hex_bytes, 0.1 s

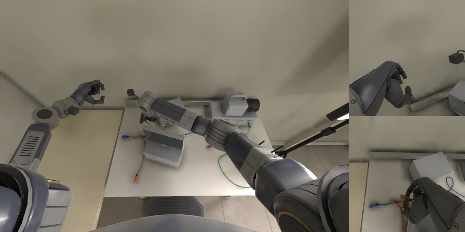R -166 635 388, -47 85 -25, 42 46 78, 0, tips 18 35 106, 20 56 107, 6 45 63, -10 43 56, -22 41 51. L -330 475 447, 50 71 50, 0 57 -82, 12, tips 17 -28 107, 18 -66 108, 6 -43 74, -10 -40 66, -21 -39 60. Base. Head 0 56. Camera 777, 0 83 56, 100 0 0

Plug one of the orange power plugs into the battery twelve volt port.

79B84C7C48088708C6FFF800800800800800800800800800800800800800800800800800800800800800DF2800800800800800800800800800800800800800800800800800800800800
